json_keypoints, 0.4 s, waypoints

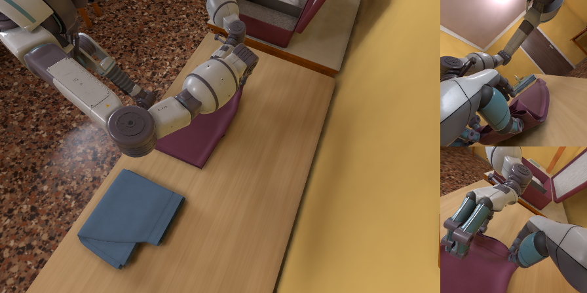R 680 158 887, -1 -13 -99, 1 99 -13, 0, tips 20 49 154, 26 69 155, 5 65 155. L 564 141 873, 9 -67 -74, 7 75 -66, 60, tips 21 -18 153, 30 -98 154, 6 -98 155. Base. Camera 840 -507 1699, -12 39 -91, 91 41 5
{"right": {"points": [680.6, 174.1, 1005.5, 679.5, 148.2, 887.9, 679.7, 168.0, 885.3], "thumb": [20.0, 48.7, 153.6], "index": [26.3, 69.4, 154.7], "middle": [5.2, 65.3, 154.9]}, "left": {"points": [553.9, 220.6, 961.9, 567.4, 170.6, 846.4, 561.4, 110.9, 899.3], "thumb": [21.2, -17.8, 153.3], "index": [29.7, -98.1, 154.5], "middle": [5.6, -98.4, 154.6]}, "base": [0.0, 0.0, 0.000]}

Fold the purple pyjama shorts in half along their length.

{"right": {"points": [680.6, 174.1, 1005.7, 679.5, 148.1, 888.1, 679.7, 167.9, 885.4], "thumb": [26.0, 87.4, 135.3], "index": [29.0, 45.0, 143.7], "middle": [6.7, 52.4, 148.3]}, "left": {"points": [552.3, 221.1, 960.4, 564.7, 167.4, 847.9, 559.6, 113.9, 895.9], "thumb": [21.2, -23.3, 153.3], "index": [29.7, -94.1, 154.5], "middle": [5.6, -93.9, 154.6]}, "base": [0.0, 0.1, 0.000]}
